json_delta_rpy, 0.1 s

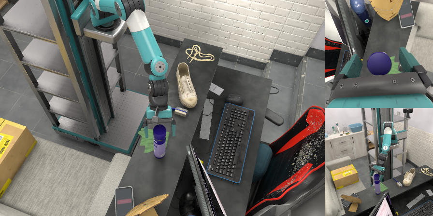R 668 -556 216, 25 -56 -79, -91 -41 0, 94. Camera 857 -1097 1277, -17 52 -84, 94 34 1

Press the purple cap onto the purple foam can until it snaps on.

{"arm": {"position": {"x": -1.2, "y": 3.5, "z": 9.5}}}
